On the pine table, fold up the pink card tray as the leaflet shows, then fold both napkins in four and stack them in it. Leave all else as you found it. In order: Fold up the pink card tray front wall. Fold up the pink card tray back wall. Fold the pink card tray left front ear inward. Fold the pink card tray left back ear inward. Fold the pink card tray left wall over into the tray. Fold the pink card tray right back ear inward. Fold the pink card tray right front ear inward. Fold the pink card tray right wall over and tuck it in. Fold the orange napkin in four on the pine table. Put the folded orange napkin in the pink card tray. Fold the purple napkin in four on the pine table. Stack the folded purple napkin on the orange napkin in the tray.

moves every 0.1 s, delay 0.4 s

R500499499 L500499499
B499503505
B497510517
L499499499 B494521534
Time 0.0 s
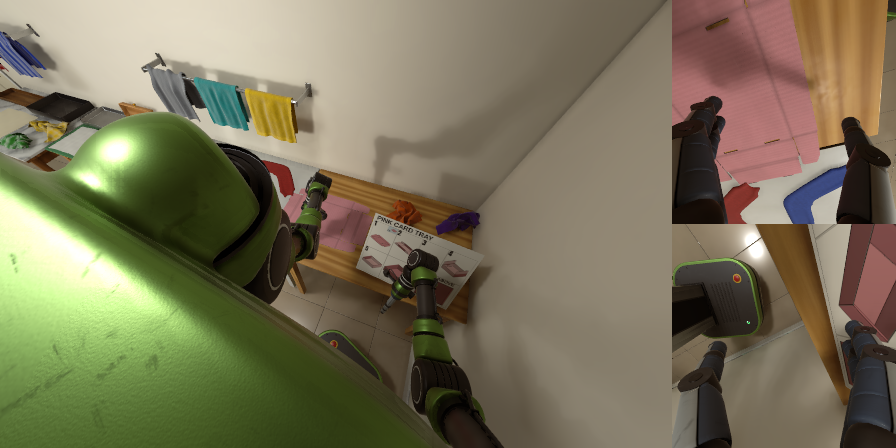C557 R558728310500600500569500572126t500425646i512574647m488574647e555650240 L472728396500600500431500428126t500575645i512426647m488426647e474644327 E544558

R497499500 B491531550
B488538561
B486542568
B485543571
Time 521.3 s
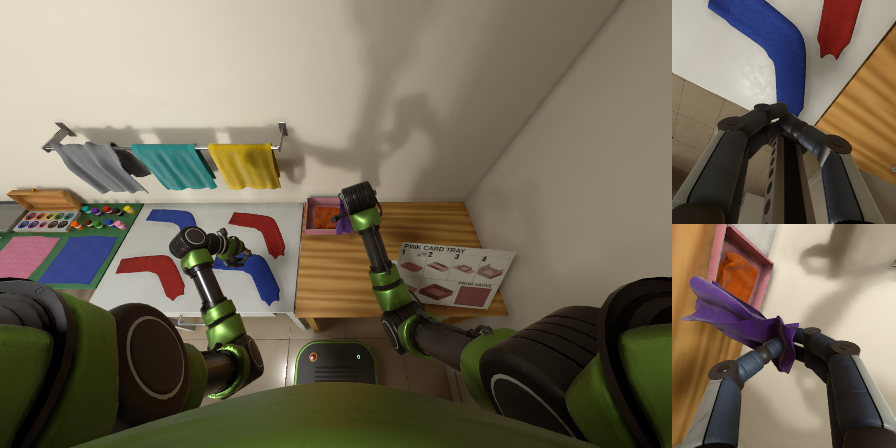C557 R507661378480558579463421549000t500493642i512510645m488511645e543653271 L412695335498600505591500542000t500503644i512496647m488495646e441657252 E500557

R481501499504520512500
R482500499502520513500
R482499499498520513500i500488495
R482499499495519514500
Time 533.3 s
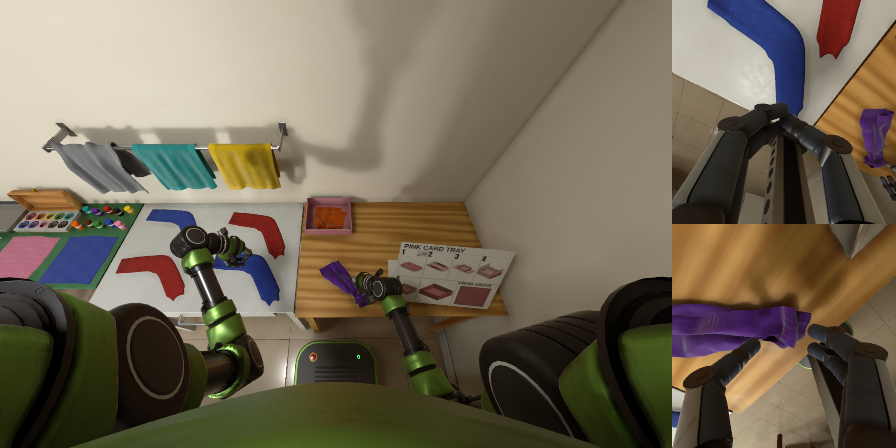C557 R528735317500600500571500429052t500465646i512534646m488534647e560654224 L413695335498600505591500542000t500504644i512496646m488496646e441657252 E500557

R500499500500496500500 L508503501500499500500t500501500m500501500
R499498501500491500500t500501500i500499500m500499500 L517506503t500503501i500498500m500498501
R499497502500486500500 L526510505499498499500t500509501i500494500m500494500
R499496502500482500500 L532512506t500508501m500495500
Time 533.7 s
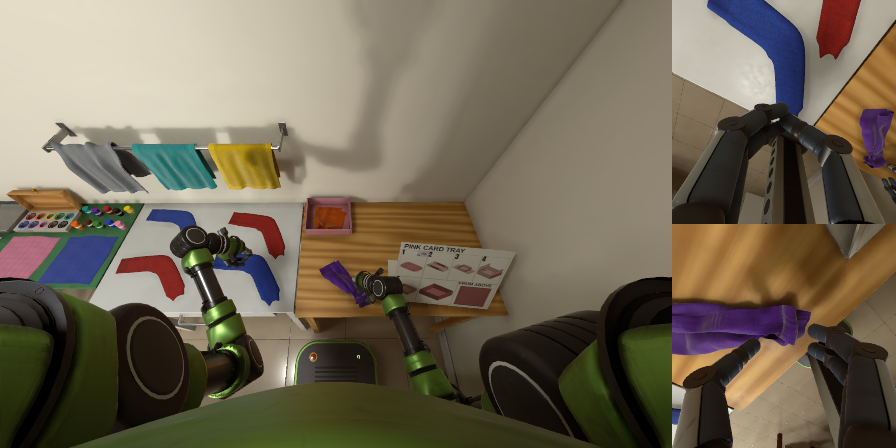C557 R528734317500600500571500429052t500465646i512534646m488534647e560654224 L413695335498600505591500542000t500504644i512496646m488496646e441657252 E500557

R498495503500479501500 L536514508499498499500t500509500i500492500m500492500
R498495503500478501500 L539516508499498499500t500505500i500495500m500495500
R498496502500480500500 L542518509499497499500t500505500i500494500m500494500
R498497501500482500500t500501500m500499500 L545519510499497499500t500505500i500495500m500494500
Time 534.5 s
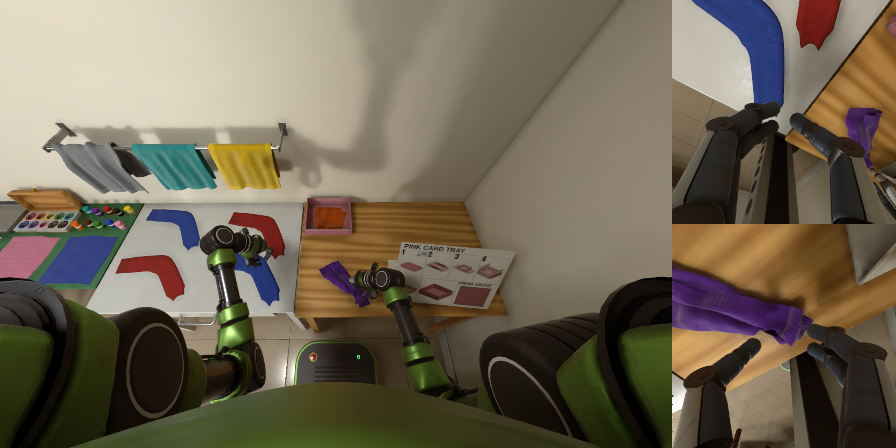C557 R527732319500600500591500458051t500465646i512533646m488533647e558656229 L432703340499600502589500546014t500517645i512486646m488486646e443657249 E500557

R498499501500486500500i500499500 L551523512500497499500
R499499501500486500500 L551523512500497499500t500504500i500496500m500496500
R499499501500486500500 L551523512500497499500
R499499501500486499500 L550522511500497499500t500504500i500496500m500496500
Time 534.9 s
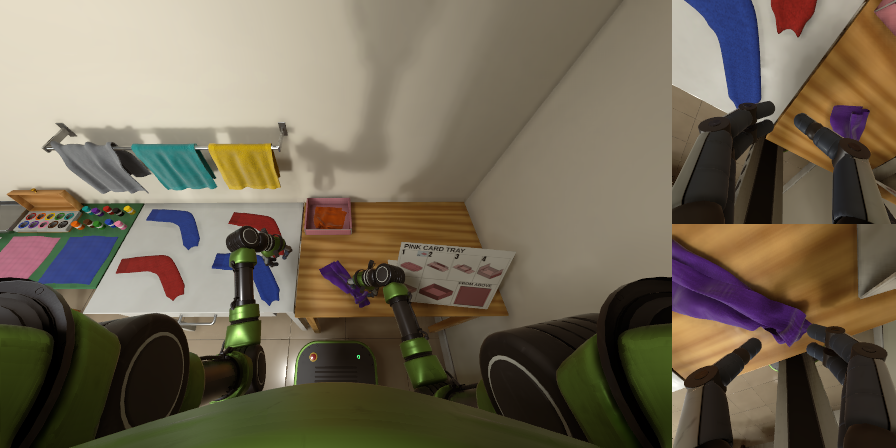C557 R526731319500600500596500473050t500466646i512533646m488533647e557656231 L447710344499600500587501549023t500521645i512481646m488481646e444657249 E500557

R498499501500486499500 L549522511
R498499500500485498500 L548521511501498499500t500503500i500496500m500496500
R498500500500486499500 L545521510501498500500
R498500500500486499500t500501500 L543519510501498500500t500504500i500496500m500496500
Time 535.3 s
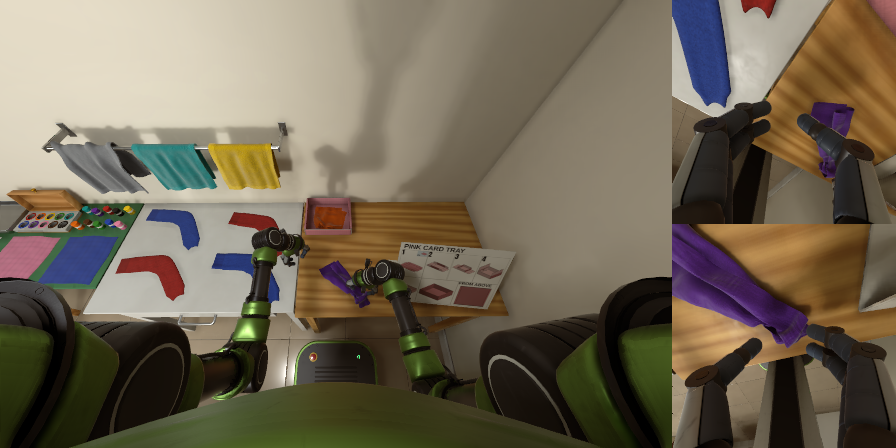C557 R526731320500600500599500488049t500467646i512533647m488532647e557656234 L463718348500600499586501551030t500524645i512477646m488477646e445657253 E500557

R498500500500486499500i500499500 L539518508501498500500
R498499500500486498500 L536517508501498499500t500504500i500496500m500496500
R498499500500483498500m500499500 L532515507500498499500
R497499500500480498500t500501500 L528513506
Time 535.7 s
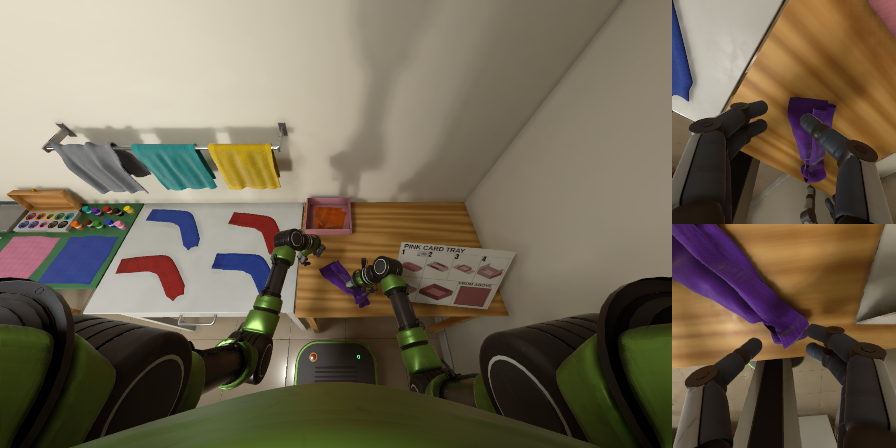C557 R525731320502600500600498504048t500467646i512533647m488532647e556657237 L478725351499600500585501553037t500528645i512473646m488473646e447656258 E500557

R496499500501478498500i500499500 L519508504
R496499500501479498500 L510504502
R497500500500481498500i500499500m500499500
R497500500500484498500i500499500
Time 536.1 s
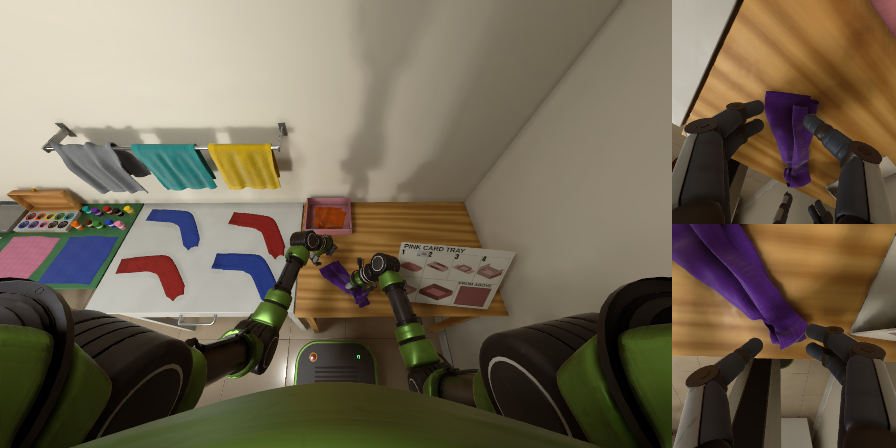C557 R524731320504600501598496518047t500467646i512532647m488532647e556657239 L488729354500600500584500555044t500531645i512470646m488470646e449656262 E500557

R498499499500489499500
R499499499
hold
hold
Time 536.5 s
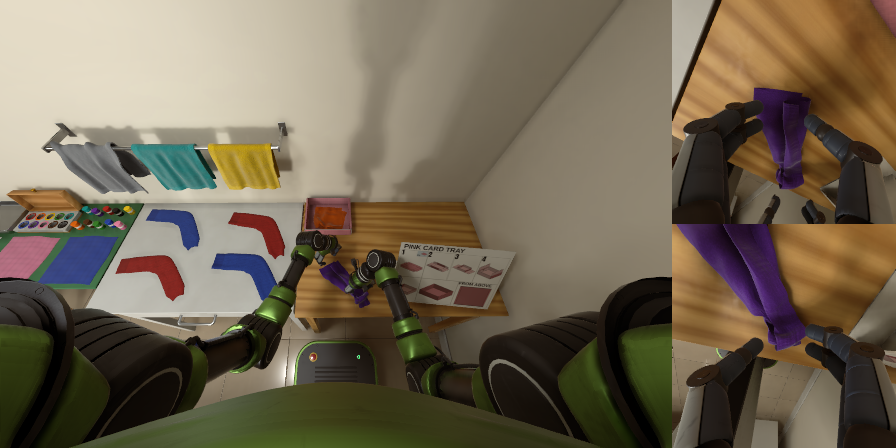C557 R523731321506600503591494542046t500468646i512531647m488531647e555657244 L491731355500600500583500555045t500531645i512469646m488469646e450655265 E500557

hold
hold
hold
L498500499
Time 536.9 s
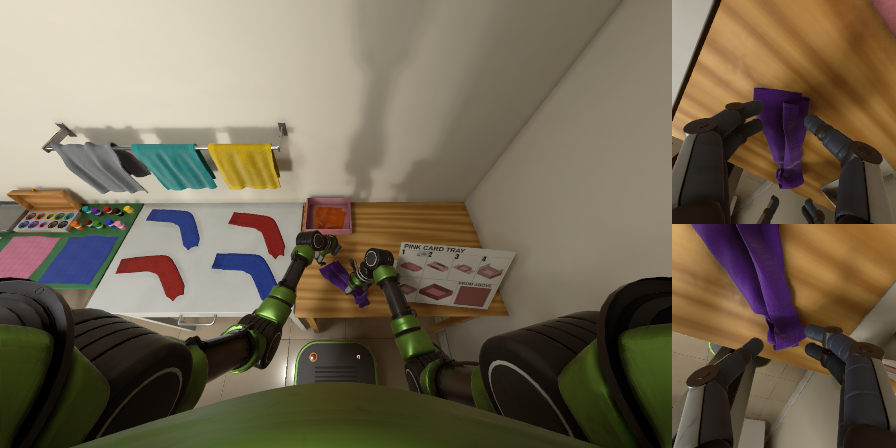C557 R523731321506600503588493547045t500468646i512531647m488531647e555657245 L491731355500600500583500555045t500531645i512469646m488469646e450655265 E500557

hold
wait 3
L502501497501499499500t500499500i500501500m500501500
L504503495502499498500t500494499i500504499m500505499
L506506493503498497500t500498500i500502500m500502500
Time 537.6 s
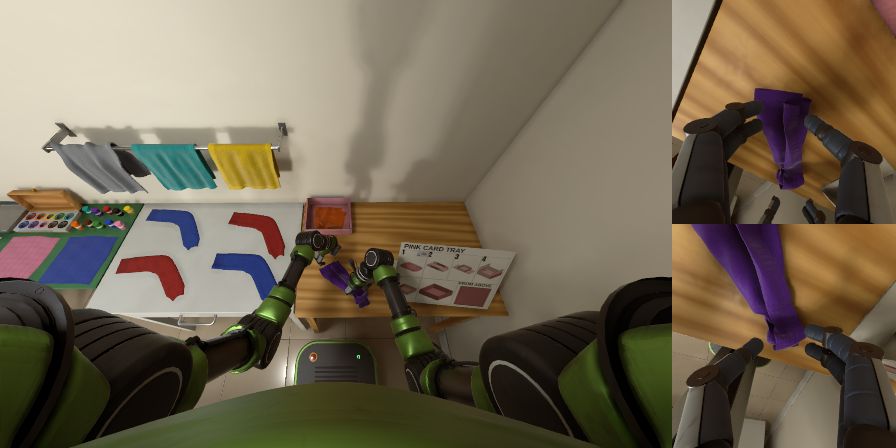C557 R523731321506600503588493547045t500468646i512531647m488531647e555657245 L491731355500600500583500555045t500531645i512469646m488469646e450655265 E500557

L507508492503498497500t500492498i500507499m500507499
L508510491503498496500t500500501i500500501m500501500
L508511491503498495500t500494499i500504499m500505499
L508512491504498495500t500501502i500500501m500500501
L507513491504498495500t500497500i500503500m500503500
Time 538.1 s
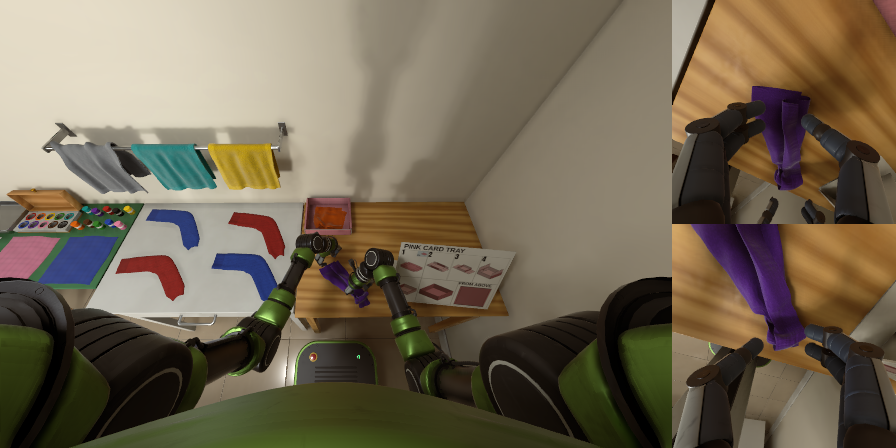C557 R523731321506600503588493547045t500468646i512531647m488531647e555657245 L492733353503600502582497557038t500528644i512472646m488473646e450656263 E500557

L506515492504498495500t500501501i500501501m500500501
L505515494504498494500t500496499i500503499m500503499
L503515496503498495500t500498500i500502500m500502500
L501515497503498496500t500496500i500505500m500504500
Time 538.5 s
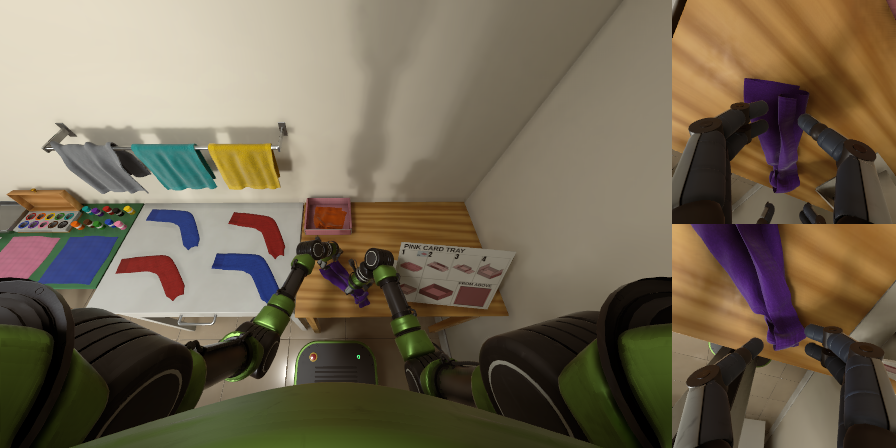C557 R523731321506600503588493547045t500468646i512531647m488531647e555657245 L495736351507600505581491558033t500525645i512474646m488475646e449656261 E500557

L500515498
L500515498t500498500i500501500m500501500
L500514499t500490497i500507498m500507498
L500514499t500498500i500502500m500502500
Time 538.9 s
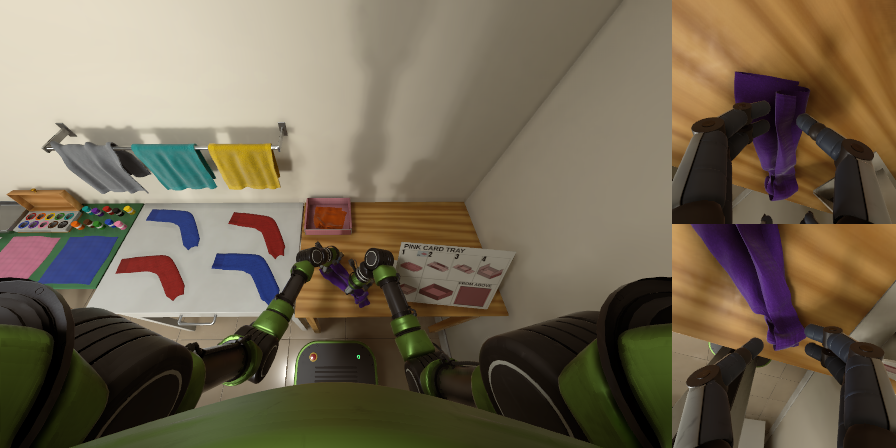C557 R523731321506600503588493547045t500468646i512531647m488531647e555657245 L497742350513599509579484559027t500522645i512477646m488478646e449656258 E500557

L500512499t500493498i500507499m500506499
L500510499t500505502i500498501m500498501
L500507499m500498501
hold
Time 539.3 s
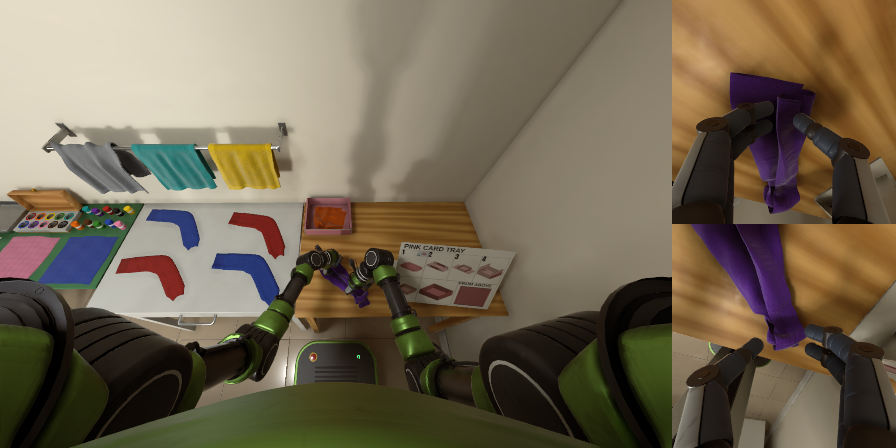C557 R523731321506600503588493547045t500468646i512531647m488531647e555657245 L497747349514599510578483560016t500515644i512483645m488483645e449656260 E500557

hold
hold
hold
Lt500497499i500502500m500502500
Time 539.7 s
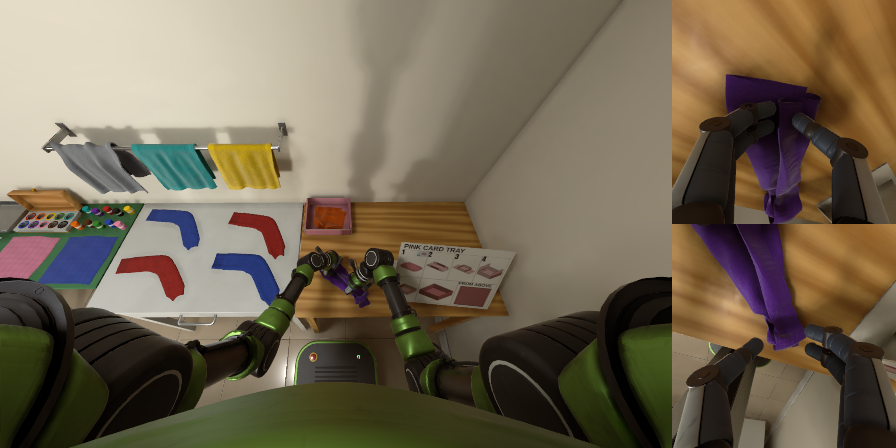C557 R523731321506600503588493547045t500468646i512531647m488531647e555657245 L497749349514599510578483560021t500519645i512482646m488481646e450656261 E500557

Lt500491497i500506498m500506498
L500500499t500486495i500510497m500510497
Lt500487495i500510497m500510497
Lt500487494i500511496m500511496
Lt500492497i500508498
L500500499t500492497i500508497m500508497
